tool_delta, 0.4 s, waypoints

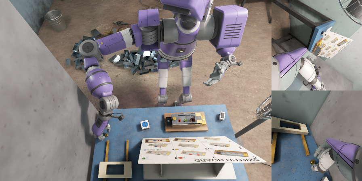R -266 847 244, 0 100 0, -71 0 -70, 25, tips 15 27 124, 23 66 125, 6 67 125, -10 40 66. L 347 781 541, -63 -70 -34, 34 -64 69, 96, tips 15 12 123, 21 -106 124, 4 -106 125, -13 -107 122. Base. Camera 1732, -10 86 51, 99 12 0

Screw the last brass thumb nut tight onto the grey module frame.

R500500520500500500501t500500500i500500500m500500500r500500500 L500500500t500500500i500500500m500500500 B500500500
